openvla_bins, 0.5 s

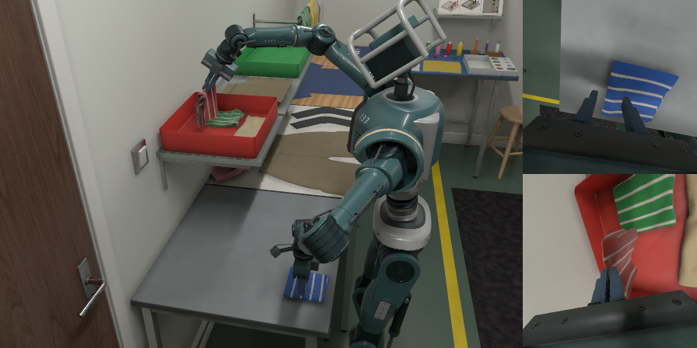R -185 -297 1644, -51 67 55, 83 55 9, 4. L 127 339 1458, 2 87 50, 23 -49 84, 43. Base. Camera 1095, -3 -86 -51

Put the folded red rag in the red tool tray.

106 141 142 128 126 128 0 128 128 128 128 128 128 100 128 128 128
